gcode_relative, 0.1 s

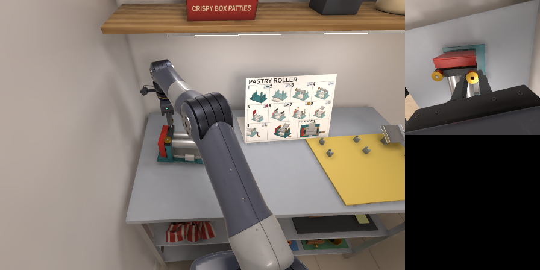R 656 258 157, 0 0 -100, 100 9 0, 25. Base. Head -3 46. Camera 22 151 718, 69 -3 -72, -5 -100 0

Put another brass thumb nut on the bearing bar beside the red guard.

G91 G1 X0.0 Y-0.1 Z-3.1 A0.0 B0.0 C0.0 S0.0
